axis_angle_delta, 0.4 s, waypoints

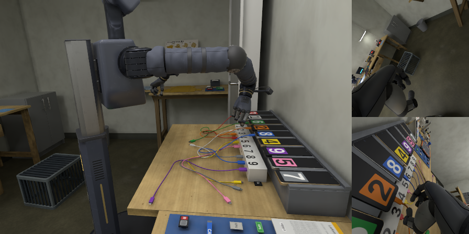R 511 -277 95, -16 15 -98, -70 -72 0, 7, tips 18 31 106, 18 63 108, 6 43 73, -10 40 65, -22 40 58. L 389 411 147, -19 -7 -98, 34 -94 0, 7, tips 18 -32 107, 18 -62 108, 7 -44 74, -10 -40 66, -21 -39 59. Base. Camera -198 -1008 432, 44 86 -28, 88 -47 -5

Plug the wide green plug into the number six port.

right position: -2.4 2.8 0.6; rotation: -0.08 -0.04 -1.00 20.8; gripper: 0.8; thumb: 0.0 -0.1 0.0; index: 0.0 0.1 0.0; middle: -0.1 0.0 0.0; ring: 0.0 0.0 0.1; little: 0.0 0.0 0.1
left position: -0.1 0.0 0.0; gripper: 0.6; thumb: 0.0 0.0 0.0; index: 0.0 0.0 0.0; middle: 0.0 0.0 0.0; ring: 0.0 0.0 -0.1; little: 0.0 0.0 -0.1
base: 0.0 0.0 0.0
